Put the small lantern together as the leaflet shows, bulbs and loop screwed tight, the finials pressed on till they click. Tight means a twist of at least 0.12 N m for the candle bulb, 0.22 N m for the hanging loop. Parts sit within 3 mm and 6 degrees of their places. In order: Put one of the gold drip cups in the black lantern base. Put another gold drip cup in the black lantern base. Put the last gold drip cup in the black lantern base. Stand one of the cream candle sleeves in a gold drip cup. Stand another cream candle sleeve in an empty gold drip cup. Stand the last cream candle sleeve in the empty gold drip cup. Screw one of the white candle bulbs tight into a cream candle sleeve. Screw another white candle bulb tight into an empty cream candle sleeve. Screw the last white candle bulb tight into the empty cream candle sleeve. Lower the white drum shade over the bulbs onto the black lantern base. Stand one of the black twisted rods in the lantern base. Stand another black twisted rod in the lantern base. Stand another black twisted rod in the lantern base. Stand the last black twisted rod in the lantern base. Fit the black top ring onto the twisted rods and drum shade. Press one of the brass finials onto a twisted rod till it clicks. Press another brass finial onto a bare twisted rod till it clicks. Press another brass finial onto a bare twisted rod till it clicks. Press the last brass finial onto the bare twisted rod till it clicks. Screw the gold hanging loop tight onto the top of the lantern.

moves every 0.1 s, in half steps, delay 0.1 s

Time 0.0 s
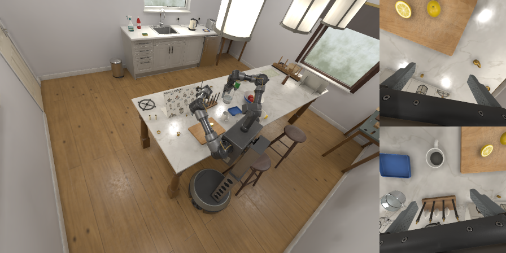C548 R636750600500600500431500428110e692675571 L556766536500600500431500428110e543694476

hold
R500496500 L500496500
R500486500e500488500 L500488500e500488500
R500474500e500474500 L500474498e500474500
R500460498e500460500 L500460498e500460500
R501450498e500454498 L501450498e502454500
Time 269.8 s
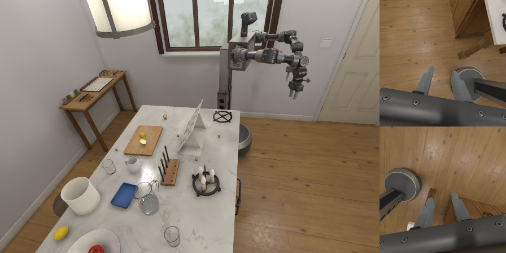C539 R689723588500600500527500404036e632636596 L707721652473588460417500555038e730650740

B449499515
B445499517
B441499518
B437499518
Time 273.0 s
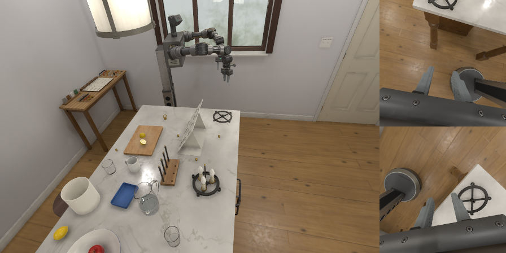C539 R571723680500600500560500420036e513636667 L564721746490588453402500521038e552650838

hold
hold
hold
hold
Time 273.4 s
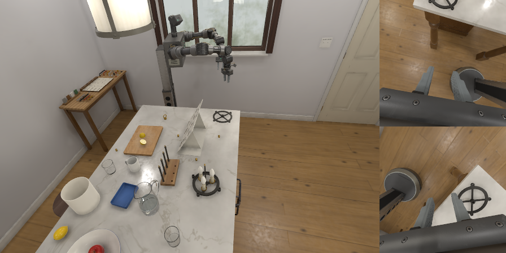C539 R571723681500600500561500420036e514636667 L565721747490588453402500521038e552650838

hold
hold
L497500501500492500500
L494498499500484500500
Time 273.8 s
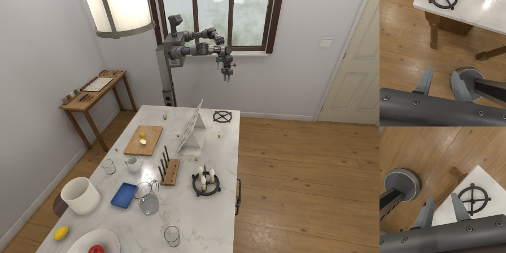C539 R571723681500600500561500421036e514636668 L565721747490588453402500520038e552650838

L488500498500476500500
L486500497500468500500
L483502498500462500500
L484500496500458500500
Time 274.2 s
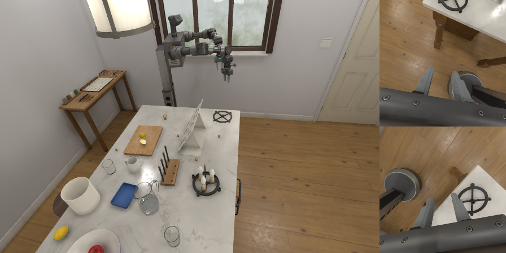C539 R571723681500600500561500420036e514636668 L563721746499588452400500502038e552652840

L483500498500462500500
L486498497500468500500
L488498498500476500500
L492500498500482500500
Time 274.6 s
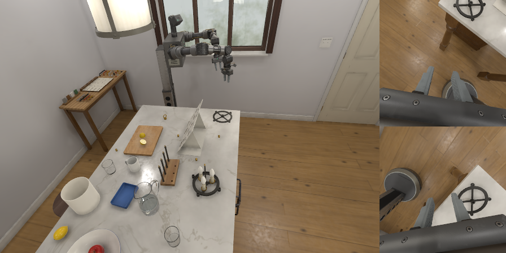C539 R571723681500600500561500420036e514636668 L560721746510588453402500478038e552653839

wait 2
L499500502
hold
L499500502
hold
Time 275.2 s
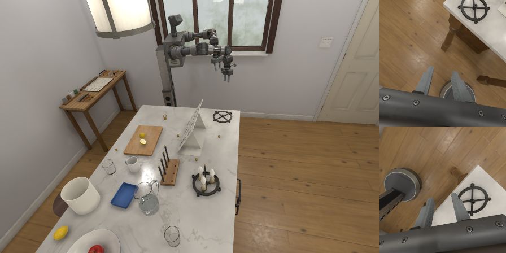C539 R571723681500600500561500420036e514636668 L559721746513588454404500473038e552653838

hold
L499500502
hold
L499500502
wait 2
B496500499
B485500495
B469500489
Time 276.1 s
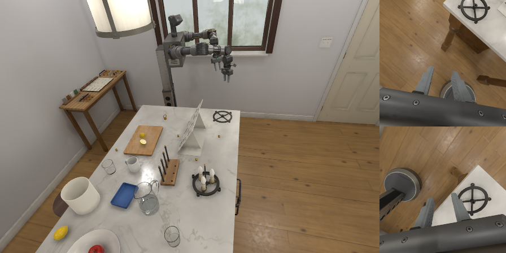C539 R571723681500600500561500420036e513636668 L559722746513588454404500473038e552653839

L488496501501498498500 B455501483
B447501480
B446501481
B450501483
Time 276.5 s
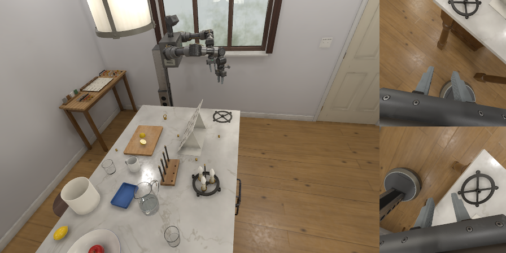C539 R552724678499600500557500418036e491636666 L542722743511588454403499476038e536652836

L502498505 B459501486
B475500492
B490500499
B495500505
